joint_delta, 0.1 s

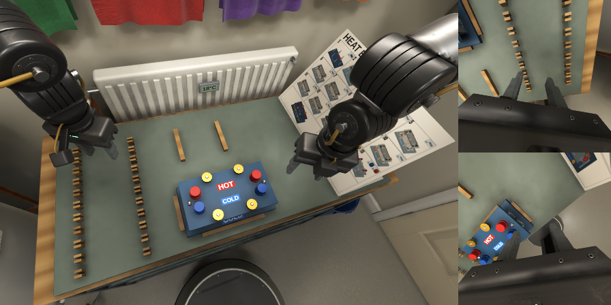R joints 104 30 -120 133 -65 -6 -141, 387 -216 183, 0 1 -100, -51 -86 -1, 60. L joints 98 23 -121 84 -63 10 -54, 581 227 155, 0 0 -100, 43 90 0, 46. Torso joints 817. Base. Camera 267 73 638, 42 -25 -87, -32 -94 12

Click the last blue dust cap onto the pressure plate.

R500500500498500501499500 L500499500501499500501500 B500500500
